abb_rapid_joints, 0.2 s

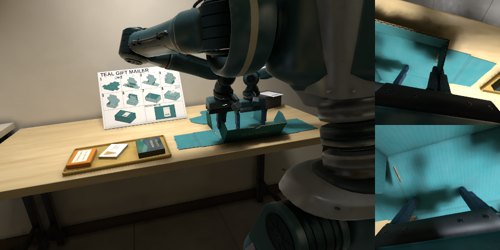R joints 77 14 -103 72 82 -70 62, 500 -47 15, 1 0 -100, 2 100 0, 104. L joints 87 34 -113 114 58 -67 90, 431 112 66, 31 -1 -95, 1 100 -1, 3. Torso joints 403. Base. Camera -395 394 380, 93 -17 -33, -21 -97 -8
T_ROB_R: MoveAbsJ [76.7,13.9,-103.4,72.1,82.1,-70.2,62.4], vmax, fine, tool0;
T_ROB_R: g_MoveTo 104.2;
T_ROB_L: MoveAbsJ [86.9,34.0,-113.0,114.0,57.9,-67.1,89.8], vmax, fine, tool0;
T_ROB_L: g_MoveTo 2.8;
Set_torso [403.5];
Set_base [0.0,0.0,0.0];

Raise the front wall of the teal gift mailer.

T_ROB_R: MoveAbsJ [75.0,14.2,-103.8,71.1,82.2,-68.7,60.7], vmax, fine, tool0;
T_ROB_R: g_MoveTo 105.2;
T_ROB_L: MoveAbsJ [84.9,32.7,-114.1,109.8,55.7,-64.4,89.1], vmax, fine, tool0;
T_ROB_L: g_MoveTo 4.6;
Set_torso [401.7];
